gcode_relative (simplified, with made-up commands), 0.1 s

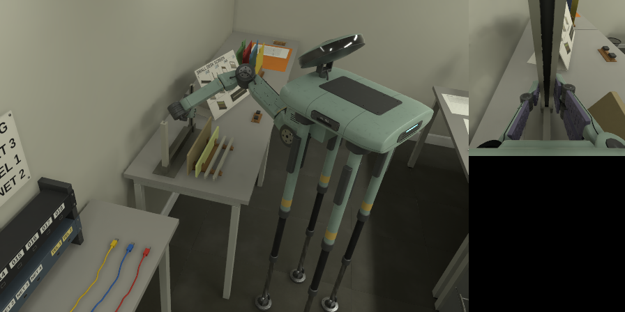R 805 143 131, 49 -71 -50, -83 -56 0, 24. Base. Camera -634 1243 1188, 57 -57 -59, -67 -74 8

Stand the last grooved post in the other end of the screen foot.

G91 G1 X0.0 Y0.0 Z0.0 A0.0 B0.0 C0.0 S12.9
